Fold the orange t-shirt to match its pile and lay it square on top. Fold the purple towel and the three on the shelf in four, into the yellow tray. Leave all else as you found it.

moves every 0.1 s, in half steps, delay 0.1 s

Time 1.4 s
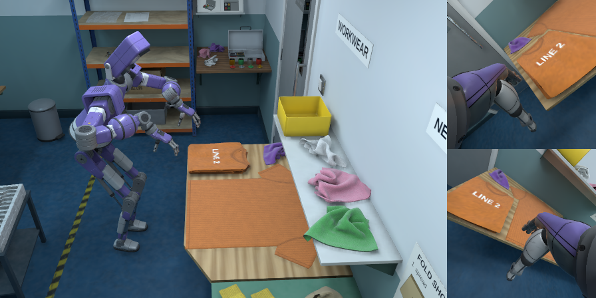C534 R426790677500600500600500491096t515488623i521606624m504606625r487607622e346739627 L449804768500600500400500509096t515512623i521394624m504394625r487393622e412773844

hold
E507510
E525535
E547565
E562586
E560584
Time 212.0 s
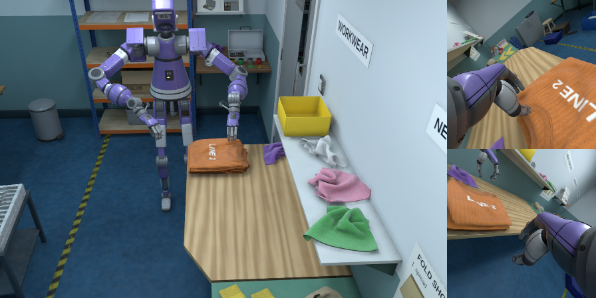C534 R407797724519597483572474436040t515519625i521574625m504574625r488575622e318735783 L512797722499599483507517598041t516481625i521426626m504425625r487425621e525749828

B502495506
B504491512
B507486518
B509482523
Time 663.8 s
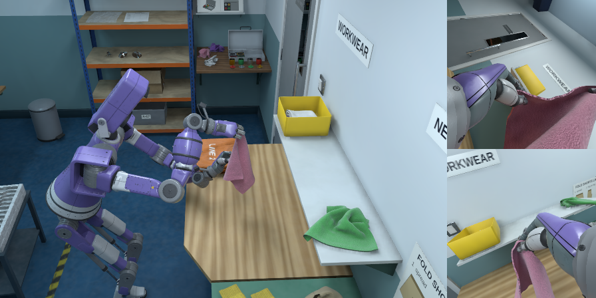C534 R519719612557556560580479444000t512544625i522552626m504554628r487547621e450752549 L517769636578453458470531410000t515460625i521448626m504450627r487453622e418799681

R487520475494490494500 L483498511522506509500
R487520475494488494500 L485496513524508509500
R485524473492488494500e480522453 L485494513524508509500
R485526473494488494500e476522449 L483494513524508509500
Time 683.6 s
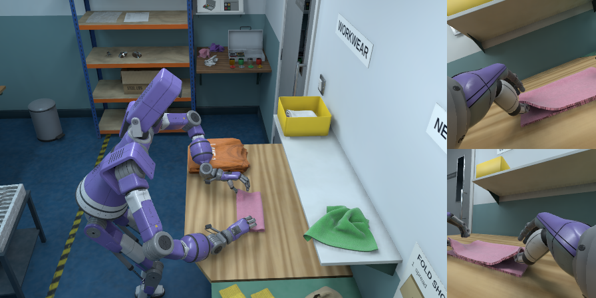C534 R530829585543552574574433504030t515524624i521569625m504570625r488570621e440787510 L528829643559576472420560496030t515476624i521431625m504431625r487431622e457766713

hold
hold
R500500492500500502500 L498500506500500502500
R499498484 L497500516502498502500
R499498476498502504500 L497498524502498502500
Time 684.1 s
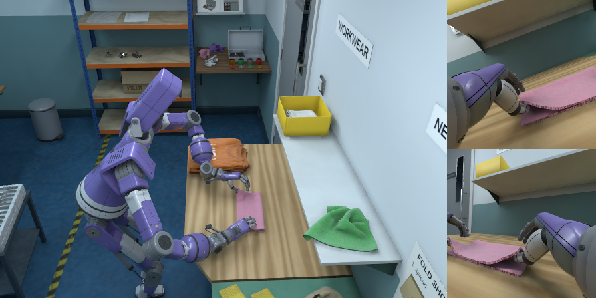C534 R530829584543552574575434504030t515524624i521569625m504570625r488570621e440787510 L528829644558576472420560496030t515476624i521431625m504431625r487431622e456766713

R497498472498502506500 L495496526504498502500
R497496470498502506500 L495494526504498504500
R497492472498502506500 L495492524504498504500
R497490478496502506500 L497490522502498502500
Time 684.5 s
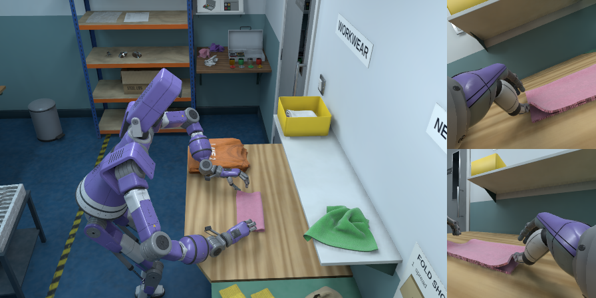C534 R529828578542555573577437503030t515524624i521569625m504570625r488570621e438784507 L527828649557578475419558496030t515476624i521431625m504431625r487431622e454764717

R497486482496502508500 L495486516
R495480486496502508500 L495482514498500498500
R495474488498502506500 L496476510496502498500e491482514
R496470492498502506500 L498470508496502498500
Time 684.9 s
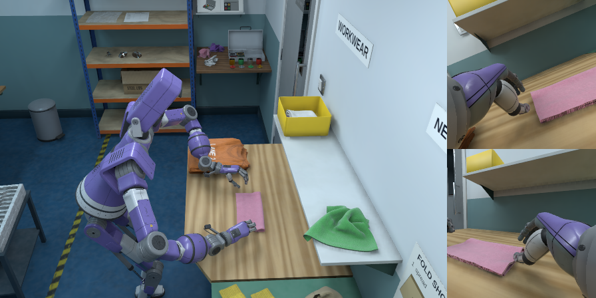C534 R528826575540559570580440504030t515524624i521569625m504570625r488570621e436780503 L527825652557578475419558496030t515476624i521431625m504431625r487431622e451761720

R498468494 L498468506498502496500
R496472498498500504500 L498472502498502496500
R496478498498500504500 L498478502498502498500
L500486500498502500500
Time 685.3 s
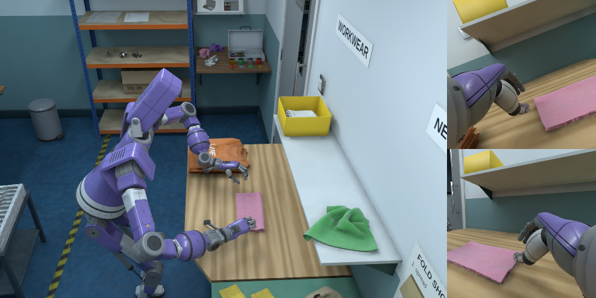C534 R527819574538561569583444504030t515524624i521569625m504570625r488570621e433778500 L526819654559576473420560496030t515476624i521431625m504431625r487431622e449758722

R500496500 L500496500
hold
hold
B501500500
B509500500
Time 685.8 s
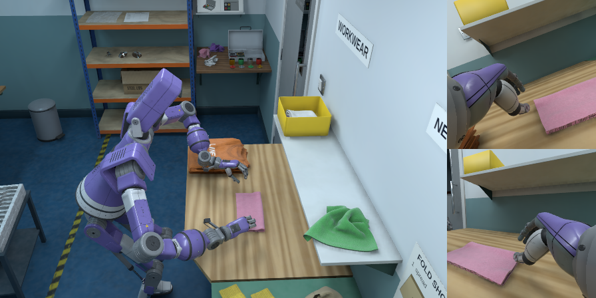C534 R527818573538562569583444504030t515524624i521569625m504570625r488570621e432777500 L526818654559576472420560496030t515476624i521431625m504431625r487431622e449757723

B524501501
B540501502
B550501502
B552501502
